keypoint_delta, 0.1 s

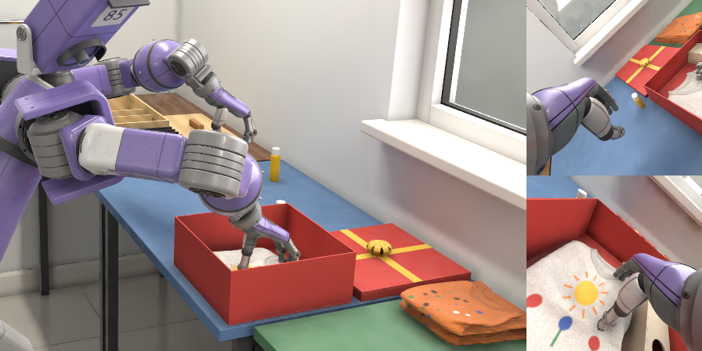R 42 716 1543, 0 100 0, 84 0 54, 91, tips 15 -6 125, 21 99 126, 4 99 126, -12 100 122. L -40 539 1822, 0 100 0, -98 0 -20, 34, tips 15 -22 124, 21 -71 125, 4 -71 125, -13 -71 121. Base. Camera 753, 2 32 95, 100 -6 0

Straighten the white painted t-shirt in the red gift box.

R500507500504500502497499498t500500500i500500500m500500500r500500500 L500500501495500498504500500t500499500i500500500m500500500r500500500 B500500500
